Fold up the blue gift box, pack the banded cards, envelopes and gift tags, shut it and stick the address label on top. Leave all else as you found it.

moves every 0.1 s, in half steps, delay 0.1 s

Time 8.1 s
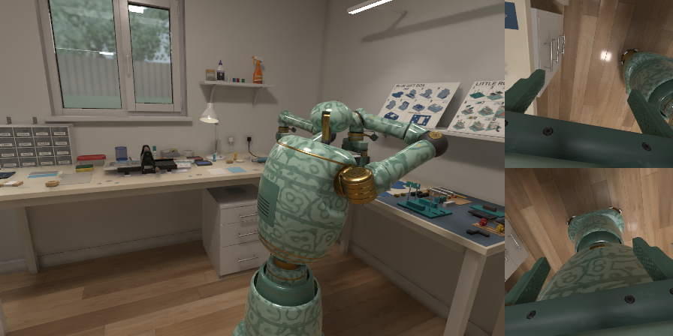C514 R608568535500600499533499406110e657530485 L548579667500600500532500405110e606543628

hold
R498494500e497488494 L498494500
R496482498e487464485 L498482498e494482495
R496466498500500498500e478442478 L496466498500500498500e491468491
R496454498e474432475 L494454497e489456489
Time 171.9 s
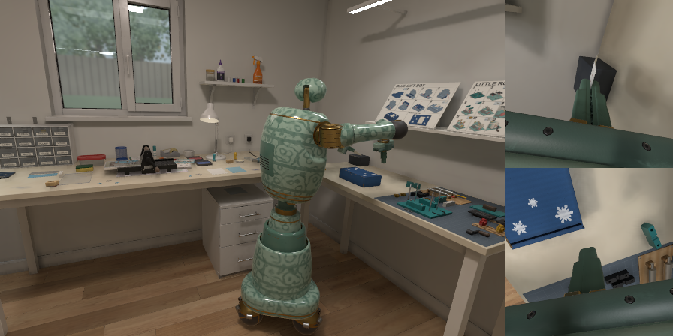C514 R696582640519598508591479536000e667526566 L690584739583537541466593484000e583532741

L472504375500504500500e528506485
L472502375500504500500e536510479
L470502374500504500500e543516472
L470504376e550520465
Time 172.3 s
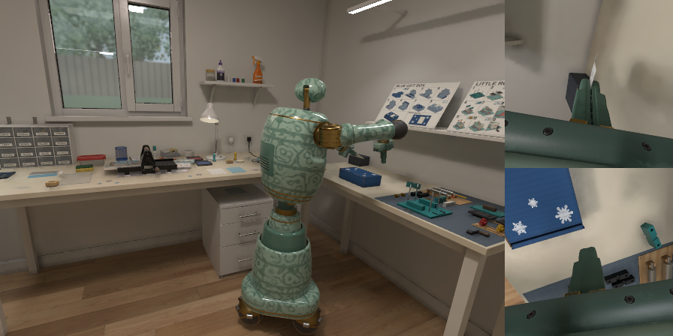C514 R696583640519598508591479536000e667526566 L684585713584538539466593485000e588533738

L472504377500504500500e554524457
L472504375e557530453
L472502377500504500500e558536443
L470502376e559540435
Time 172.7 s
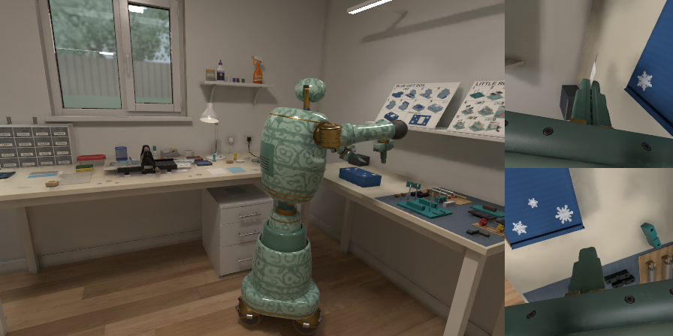C514 R696583641519598508591479536000e667526566 L677586687585538536465593485000e600538730

L470502378500504498500e556546425
L471504383e550550423
L477502403500502500500e537544431
L483502430500502500500e523534448
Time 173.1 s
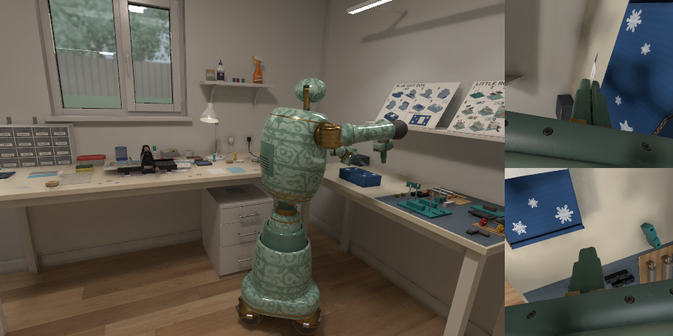C514 R696582640519598508591479536000e667526566 L671587661586538534465593486000e611548714

L491500465
L497498490
hold
hold
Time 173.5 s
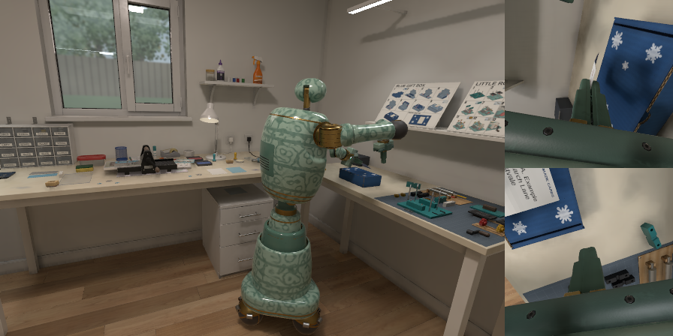C514 R696582641519598508591479536000e667526566 L670587655586538534465593486000e615553707

R490504523 L498510500
R481510550 L498522500
R472516578 L498526500
R467522589 L498524500
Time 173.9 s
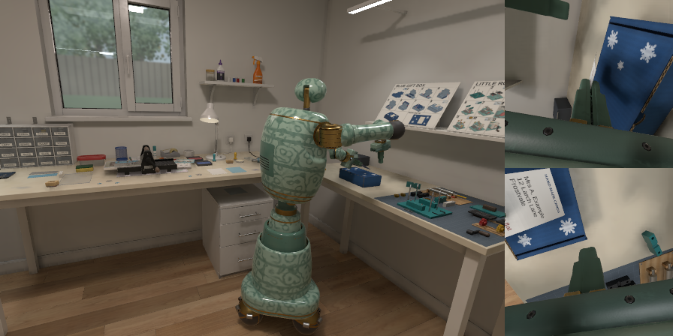C514 R693584647519598508591479536000e667526571 L670590655586538534465593486000e614554707

R464538581 L496524500
R464554563 L496524500
R473558533 L494522497
R483552508 L492522495
